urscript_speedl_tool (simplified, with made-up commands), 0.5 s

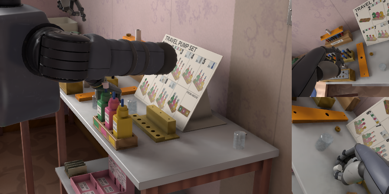R -136 576 1450, 2 100 2, 55 -2 84, 13, tips 15 32 125, 23 61 126, 7 59 126, -10 40 66, -21 39 60. L -282 269 1576, 0 100 0, -67 0 -74, 0, tips 33 -78 95, 29 -110 122, 5 -41 64, -10 -38 59, -22 -37 55. Base. Camera 1413, 0 34 94, 100 -1 0

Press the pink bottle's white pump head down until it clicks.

right: speedl(in_tool([0.000, 0.000, 0.000, 0.00, 0.00, 0.00]), a=5)
right: rq_move(255)
right: set_thumb([0.002, 0.016, -0.005])
right: set_index([0.001, -0.004, -0.001])
right: set_middle([-0.002, -0.006, -0.003])
right: set_ring([0.002, 0.000, -0.005])
right: set_little([-0.001, 0.000, -0.006])
left: speedl(in_tool([0.000, 0.000, 0.000, 0.00, 0.00, 0.00]), a=5)
left: rq_move(255)
left: set_thumb([0.000, 0.000, 0.000])
left: set_index([0.000, 0.000, 0.000])
left: set_middle([0.000, 0.000, 0.000])
left: set_ring([0.000, 0.000, 0.000])
left: set_little([0.000, 0.000, 0.000])
set_base([0.000, 0.000, 0.000])
